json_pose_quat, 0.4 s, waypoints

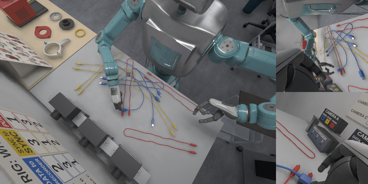R 541 -11 61, 12 32 -94, 75 59 29, 13, tips 15 27 125, 15 67 125, 6 43 74. L 395 328 252, 65 -24 -72, 35 94 0, 13, tips 15 -27 124, 15 -67 125, 6 -44 74. Base. Camera 659 174 809, -31 -20 -93, -62 78 4
{"right": {"position": [0.541, -0.011, 0.061], "rotation": [0.016, -0.420, -0.891, -0.172], "gripper": 0.013, "thumb": [0.015, 0.027, 0.125], "index": [0.015, 0.067, 0.125], "middle": [0.006, 0.043, 0.074]}, "left": {"position": [0.395, 0.328, 0.252], "rotation": [0.368, 0.163, 0.913, -0.066], "gripper": 0.013, "thumb": [0.015, -0.027, 0.124], "index": [0.015, -0.067, 0.125], "middle": [0.006, -0.044, 0.074]}, "base": [0.000, 0.000, 0.000]}

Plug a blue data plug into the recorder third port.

{"right": {"position": [0.557, -0.011, 0.031], "rotation": [0.015, -0.416, -0.894, -0.167], "gripper": 0.014, "middle": [0.006, 0.044, 0.075]}, "left": {"gripper": 0.014, "index": [0.015, -0.066, 0.125]}}
